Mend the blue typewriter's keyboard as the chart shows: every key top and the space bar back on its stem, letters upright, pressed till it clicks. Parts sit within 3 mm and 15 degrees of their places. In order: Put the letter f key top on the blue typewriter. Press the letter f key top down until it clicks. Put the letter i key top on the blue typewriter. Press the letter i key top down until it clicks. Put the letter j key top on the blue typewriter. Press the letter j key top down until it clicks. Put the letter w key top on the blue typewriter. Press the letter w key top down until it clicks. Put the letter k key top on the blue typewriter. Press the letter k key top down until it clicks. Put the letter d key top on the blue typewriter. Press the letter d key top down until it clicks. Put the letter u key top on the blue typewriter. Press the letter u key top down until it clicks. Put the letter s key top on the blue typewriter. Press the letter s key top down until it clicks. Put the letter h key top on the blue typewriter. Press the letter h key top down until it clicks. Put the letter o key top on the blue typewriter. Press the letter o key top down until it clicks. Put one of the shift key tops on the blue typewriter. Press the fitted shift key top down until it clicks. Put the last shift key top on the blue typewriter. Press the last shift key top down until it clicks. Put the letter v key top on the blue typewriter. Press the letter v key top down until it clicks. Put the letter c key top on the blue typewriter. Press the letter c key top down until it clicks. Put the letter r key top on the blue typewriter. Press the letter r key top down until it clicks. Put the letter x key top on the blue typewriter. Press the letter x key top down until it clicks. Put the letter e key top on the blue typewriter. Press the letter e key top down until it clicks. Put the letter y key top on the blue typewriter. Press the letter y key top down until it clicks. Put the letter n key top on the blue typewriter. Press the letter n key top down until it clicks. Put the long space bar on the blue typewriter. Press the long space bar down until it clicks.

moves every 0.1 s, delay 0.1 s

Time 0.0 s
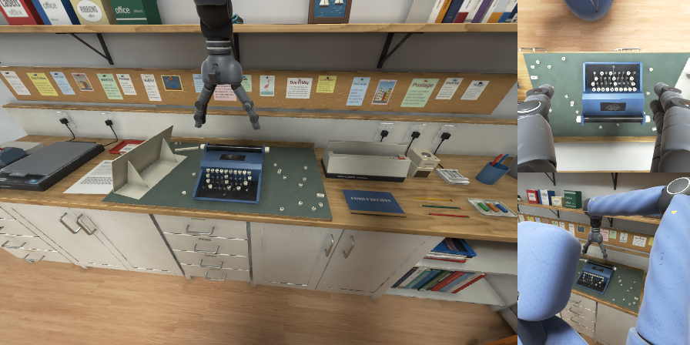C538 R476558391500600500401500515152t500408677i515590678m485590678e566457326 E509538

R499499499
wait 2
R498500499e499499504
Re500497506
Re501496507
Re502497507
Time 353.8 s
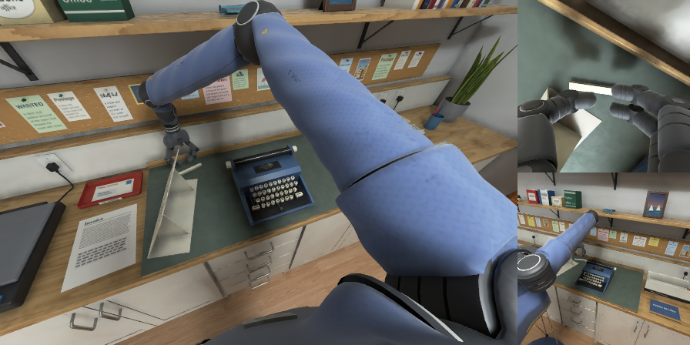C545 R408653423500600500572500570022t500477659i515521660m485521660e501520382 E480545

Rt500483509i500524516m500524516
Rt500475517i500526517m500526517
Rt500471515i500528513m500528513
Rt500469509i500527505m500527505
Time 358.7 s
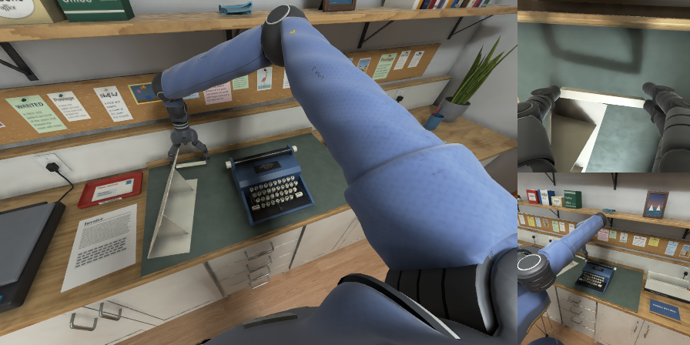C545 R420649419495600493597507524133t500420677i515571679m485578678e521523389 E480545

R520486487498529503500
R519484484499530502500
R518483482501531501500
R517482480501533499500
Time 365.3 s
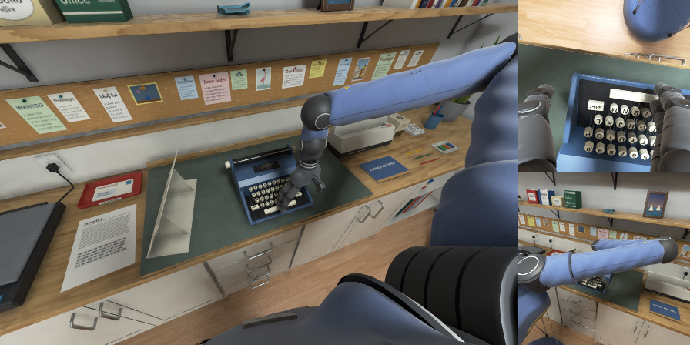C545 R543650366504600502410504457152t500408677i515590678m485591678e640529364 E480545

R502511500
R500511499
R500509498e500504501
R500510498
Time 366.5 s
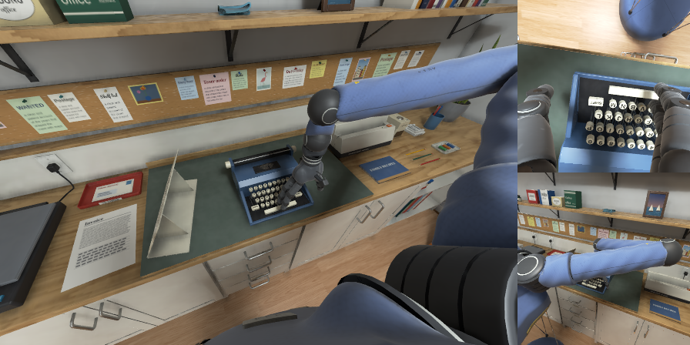C545 R538643364499600501410500457152t500408677i515590678m485590679e640526363 E480545

R459493482e458485528
R464495483e463488522
R473496487
R485497491
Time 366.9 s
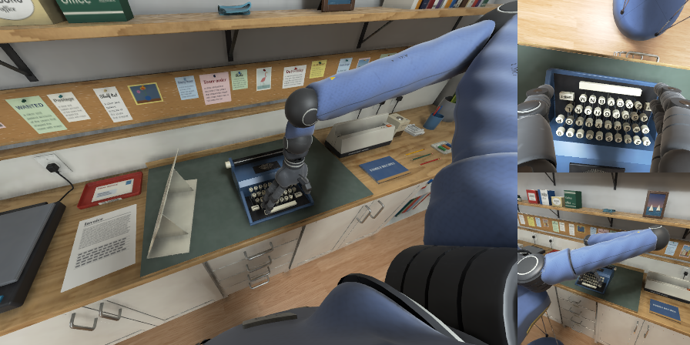C545 R526641358501600501410501457152t500408677i515590678m485590678e626520372 E480545

hold
hold
R499499499
hold
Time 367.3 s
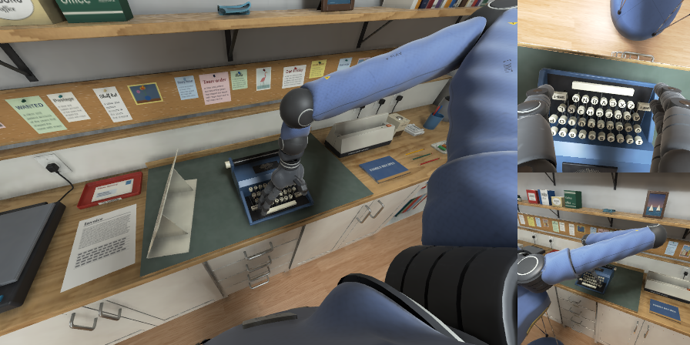C545 R523641357500600500410500457152t500408677i515590678m485590678e622519374 E480545

hold
R509502504500500499500
R521506509
R532510513501500499500
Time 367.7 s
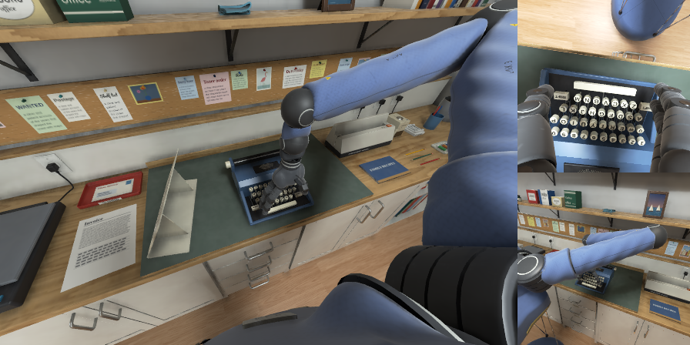C545 R528642359501600500410501457152t500408677i515590678m485590678e627521372 E480545

R537512515501500498500e537517479
R534512514501500498500e532514480
R527509512501500498500
R517509507502500498500
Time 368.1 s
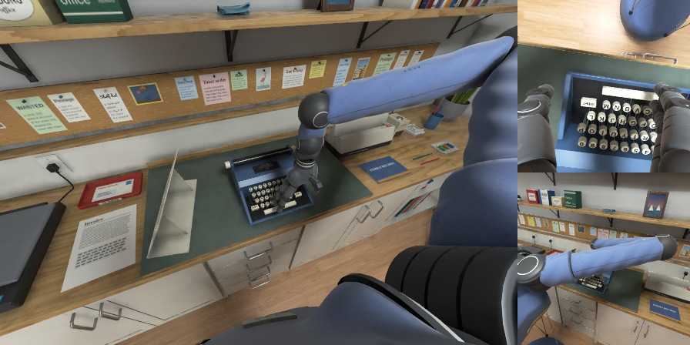C545 R540648364502600501410502457152t500408677i515590678m485590678e637526366 E480545

R509510503502500498500
R503512500501500498500
R500513499
R499511499
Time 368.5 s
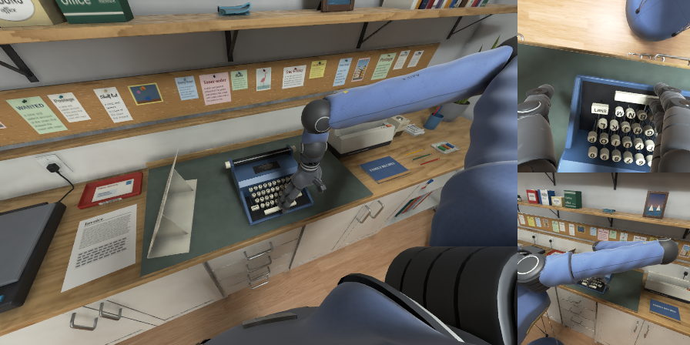C545 R544653366504600502410505457152t500408677i515590678m485590678e640530364 E480545

R500511498
R500512498
hold
R498500498
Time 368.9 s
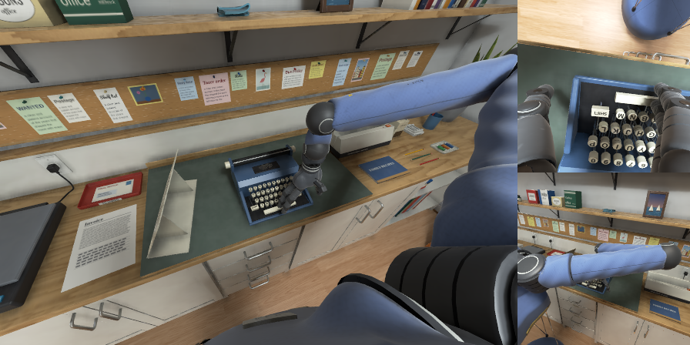C545 R544654367499600501410500457152t500408677i515590678m485591678e644533362 E480545

R498487498e482485512
R496475497501500496500e492483503
R493469495499500500500e503486494
R483474490499500501500e495486502
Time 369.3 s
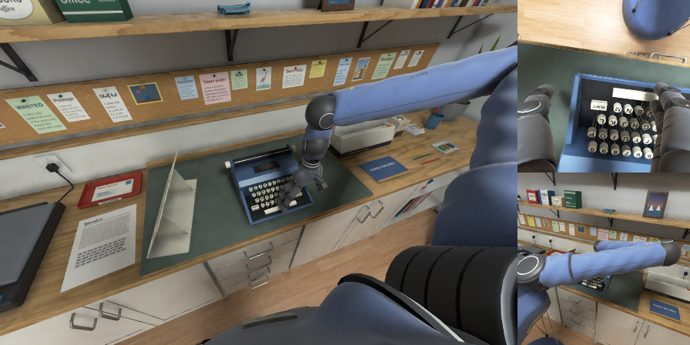C545 R543646365501600501410501457152t500408677i515590678m485590678e644528360 E480545

R470483485e475483518
R460491482e461484528
R459494482e460485527
R468496485
